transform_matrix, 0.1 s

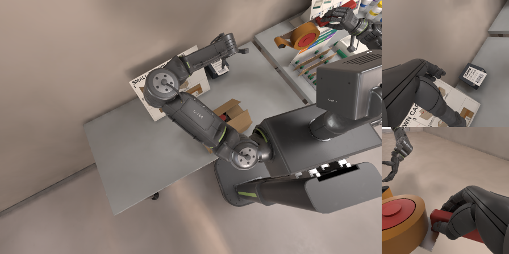R 500 -349 430, 72 60 -35, 0 50 86, 16, tips 16 23 104, 18 52 105, 3 51 105, -10 50 101, -23 49 92. L 516 105 372, 0 0 -100, -98 17 0, 81, tips 13 11 103, 18 -87 105, 3 -89 105, -11 -90 102, -23 -88 86. Base. Camera 0 349 1061, 33 -2 -95, -29 -96 -8
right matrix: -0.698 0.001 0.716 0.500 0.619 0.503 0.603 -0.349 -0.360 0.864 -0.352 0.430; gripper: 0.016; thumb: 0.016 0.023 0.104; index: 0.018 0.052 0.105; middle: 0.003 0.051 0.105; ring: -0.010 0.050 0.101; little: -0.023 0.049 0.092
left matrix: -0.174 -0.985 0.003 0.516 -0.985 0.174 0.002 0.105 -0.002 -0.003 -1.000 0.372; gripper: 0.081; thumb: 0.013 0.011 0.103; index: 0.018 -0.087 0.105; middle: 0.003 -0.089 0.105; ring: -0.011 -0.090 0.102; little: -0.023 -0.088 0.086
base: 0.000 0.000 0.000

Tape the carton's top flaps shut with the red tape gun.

right matrix: -0.698 0.000 0.716 0.501 0.621 0.498 0.605 -0.350 -0.356 0.867 -0.348 0.431; gripper: 0.000; thumb: 0.016 0.060 0.085; index: 0.017 0.031 0.095; middle: 0.004 0.043 0.101; ring: -0.009 0.045 0.100; little: -0.021 0.045 0.091
left matrix: -0.174 -0.985 0.003 0.517 -0.985 0.174 0.001 0.105 -0.002 -0.003 -1.000 0.372; index: 0.018 -0.089 0.105
base: -0.003 0.001 0.006
